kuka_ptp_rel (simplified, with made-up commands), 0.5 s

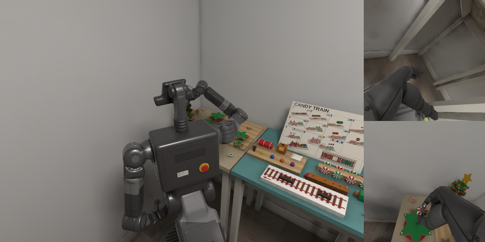R joints 72 47 -36 116 76 -88 53, 469 -148 1061, -8 40 -91, 98 20 0, 15, tips 15 25 125, 15 65 125, 7 45 64, -10 42 57, -21 41 52. L joints -12 13 -29 62 127 -38 -47, 180 0 494, -18 -96 -22, -94 10 33, 96, tips 15 12 123, 21 -106 124, 4 -106 125, -13 -107 122, -28 -104 102. Torso joints 239. Base. Camera -709 231 1670, 83 -27 -49, -33 -94 -6

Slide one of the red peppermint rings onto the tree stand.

R: PTP_REL {A1 -15.07, A2 3.46, A3 -2.32, A4 3.46, A5 -8.94, A6 12.10, A7 -2.68}
R: GRIP(0.0)
